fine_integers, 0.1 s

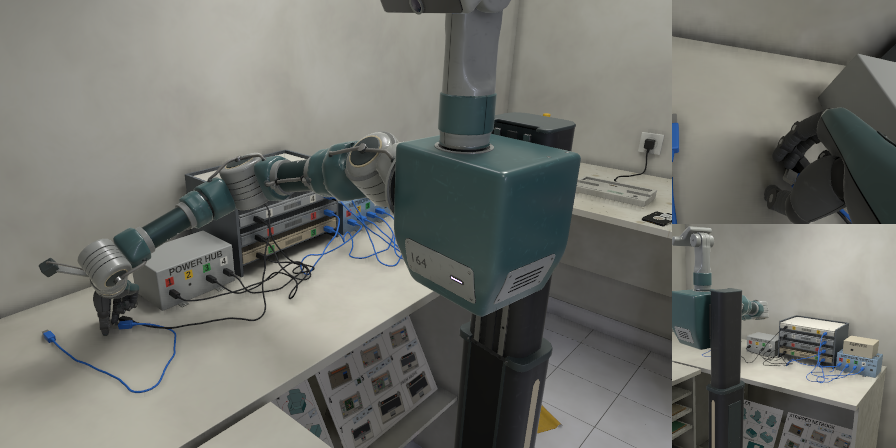R 464 -578 16, 16 -8 -98, -44 -90 0, 25, tips 15 27 124, 23 67 125, 6 66 125, -10 40 66, -21 39 60. Base. Camera 614 498 639, -52 -76 -38, -82 57 -1
46397,-57803,1605,30031,-7044,2729,2463,1536,2684,12399,2316,6682,12533,629,6611,12489,-965,4026,6616,-2136,3916,5961,0,0,0

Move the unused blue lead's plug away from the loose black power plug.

46402,-57676,1569,30117,-6793,2724,2509,1550,2692,12401,2342,6761,12541,623,6675,12531,-967,4035,6650,-2071,3958,5914,-5,10,-2
